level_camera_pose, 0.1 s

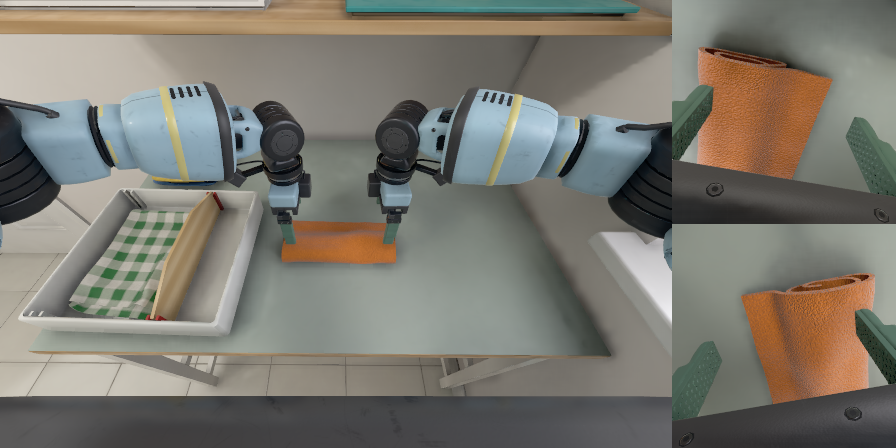R 107 433 354, 1 100 -4, 1 -4 -100, 105. L -93 432 354, 0 100 -2, 0 2 100, 105. Base. Head 0 52. Camera 1278, 0 79 61, 100 0 0
R527608339501600496501496400105 L477608338500600498500502600105 B500500500 E500500

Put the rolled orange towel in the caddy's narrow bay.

R527608332501600498501498400105 L477608332500600500500500600105
